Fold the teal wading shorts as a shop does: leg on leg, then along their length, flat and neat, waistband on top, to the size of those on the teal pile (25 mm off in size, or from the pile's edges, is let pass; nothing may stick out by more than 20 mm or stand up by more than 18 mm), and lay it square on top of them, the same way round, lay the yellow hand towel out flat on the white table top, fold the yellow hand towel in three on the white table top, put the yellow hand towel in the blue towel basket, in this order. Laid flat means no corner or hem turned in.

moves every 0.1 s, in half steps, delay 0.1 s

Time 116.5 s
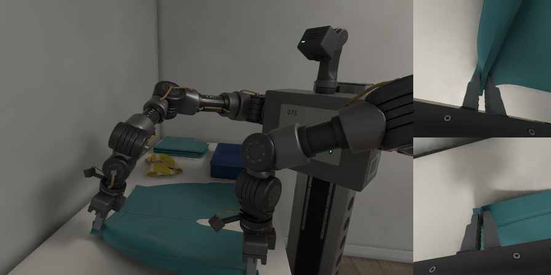C516 R425613410462593505513500599006e469524459 L530611367500600500513500599010e579512345

R502480518494500502500 L503472520
R504476524490498501500 L504462528504500499500
R504470528489498504500 L505454538503500497500
R503468533489498504500 L506452542505500496500
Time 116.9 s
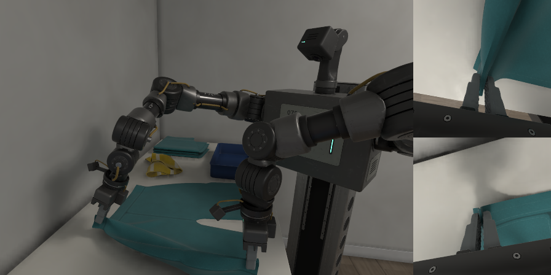C516 R425609414461592500513505599006e466521466 L530605372501600502513498599010e580508347

R504468535489496504500 L507452549505502496500
R504470537487496505500 L507454549505500496500
R506474536487498505500 L507456550505500496500
R506478536487498505500 L507460550505500496500
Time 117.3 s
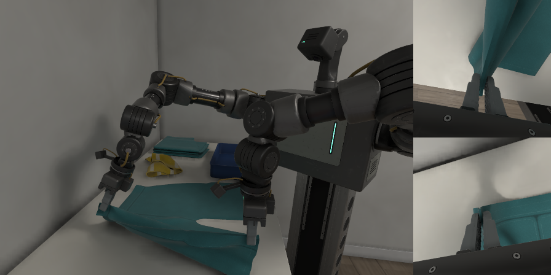C516 R426603421458590492510514599006e462517480 L531596381503600505513495599010e579502350

R504480537487498505500 L508464552505500496500
R504482537489498504500 L506466553505500496500
R504482537489498504500 L507466555507500495500
R506484536487496505500 L507468557507500495500
